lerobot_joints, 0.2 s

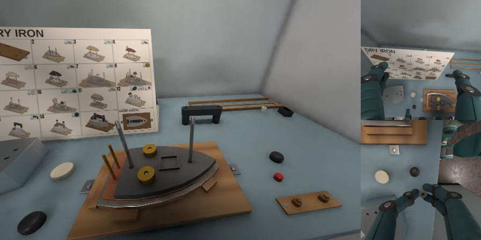R joints 123 -5 -99 77 -67 61 96, 279 225 63, 0 0 -100, -100 -5 0, 5, tips 0 -11 145, 12 11 147, -12 11 147. L joints 116 69 -68 99 -88 89 -32, 539 183 403, 50 -6 -86, -1 -100 6, 126, tips 0 75 145, 12 -74 147, -12 -74 147. Torso joints 472. Base. Head -8 32. Camera 196 -12 225, 84 -12 -53, -14 -99 0
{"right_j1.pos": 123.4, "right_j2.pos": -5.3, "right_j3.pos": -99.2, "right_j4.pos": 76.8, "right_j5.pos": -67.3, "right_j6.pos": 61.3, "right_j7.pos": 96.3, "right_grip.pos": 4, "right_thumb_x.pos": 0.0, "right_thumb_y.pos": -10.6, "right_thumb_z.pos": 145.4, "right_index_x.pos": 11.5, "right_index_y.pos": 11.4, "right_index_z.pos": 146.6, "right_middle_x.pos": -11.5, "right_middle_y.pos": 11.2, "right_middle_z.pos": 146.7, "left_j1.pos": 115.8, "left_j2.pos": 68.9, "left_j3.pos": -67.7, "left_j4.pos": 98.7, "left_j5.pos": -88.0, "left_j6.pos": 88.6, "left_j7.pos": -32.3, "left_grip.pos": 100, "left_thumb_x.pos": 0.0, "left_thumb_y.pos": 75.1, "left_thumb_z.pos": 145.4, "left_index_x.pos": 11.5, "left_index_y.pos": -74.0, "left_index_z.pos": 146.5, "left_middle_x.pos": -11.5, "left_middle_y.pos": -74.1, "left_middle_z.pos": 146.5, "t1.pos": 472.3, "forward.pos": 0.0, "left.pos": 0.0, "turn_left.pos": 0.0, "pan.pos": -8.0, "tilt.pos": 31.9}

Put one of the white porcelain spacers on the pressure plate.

{"right_j1.pos": 124.5, "right_j2.pos": 3.8, "right_j3.pos": -97.7, "right_j4.pos": 86.1, "right_j5.pos": -67.5, "right_j6.pos": 62.1, "right_j7.pos": 90.8, "right_grip.pos": 0, "right_thumb_x.pos": 0.0, "right_thumb_y.pos": -3.2, "right_thumb_z.pos": 142.5, "right_index_x.pos": 11.5, "right_index_y.pos": 5.4, "right_index_z.pos": 143.6, "right_middle_x.pos": -11.5, "right_middle_y.pos": 4.7, "right_middle_z.pos": 144.8, "left_j1.pos": 115.8, "left_j2.pos": 68.9, "left_j3.pos": -67.7, "left_j4.pos": 98.7, "left_j5.pos": -88.0, "left_j6.pos": 88.6, "left_j7.pos": -32.3, "left_grip.pos": 100, "left_thumb_x.pos": 0.0, "left_thumb_y.pos": 75.1, "left_thumb_z.pos": 145.4, "left_index_x.pos": 11.5, "left_index_y.pos": -74.0, "left_index_z.pos": 146.5, "left_middle_x.pos": -11.5, "left_middle_y.pos": -74.1, "left_middle_z.pos": 146.5, "t1.pos": 472.3, "forward.pos": 0.0, "left.pos": 0.0, "turn_left.pos": 0.0, "pan.pos": -8.1, "tilt.pos": 31.8}
